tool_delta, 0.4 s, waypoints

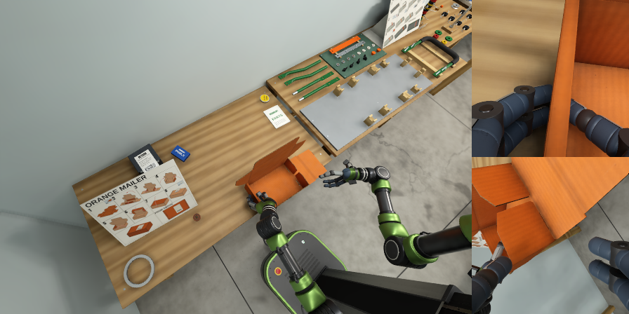R 486 997 331, -82 57 -5, 57 81 -13, 70, tips 0 -44 145, 12 43 147, -12 43 146. L 130 1037 248, -43 75 50, 80 5 60, 3, tips 0 16 143, 12 -4 145, -12 -4 146. Base. Camera 1885, 4 91 41, 100 -5 0

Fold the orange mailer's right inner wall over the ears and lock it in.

R525618506528529530499t500500500i500500500m500500500 L491500510500500500497t500479490i500521489m500521489 B500500500
